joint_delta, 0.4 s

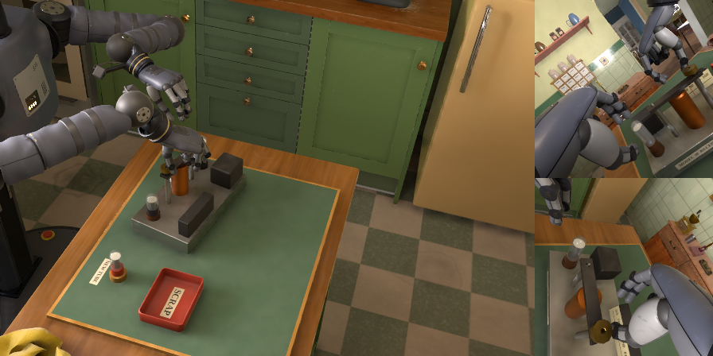R joints 115 50 -103 104 -84 57 -161, 558 -157 167, 0 0 -100, 81 59 0, 36, tips 13 21 124, 23 72 125, 6 72 125, -10 40 66, -21 39 59. L joints 76 34 -68 135 26 -82 67, 489 5 182, 49 -23 -84, -76 36 -55, 37, tips 15 -21 125, 24 -73 126, 6 -73 125, -10 -40 66, -21 -39 60. Torso joints 611. Camera 881 -1162 1073, -10 74 -66, 98 19 7

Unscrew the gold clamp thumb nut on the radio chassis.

R510505504558474505563498t503502500i500500500m500500500r500500500l500500500 L500498500499500500500501t500500500i500500500m500500500r500500500l500500499
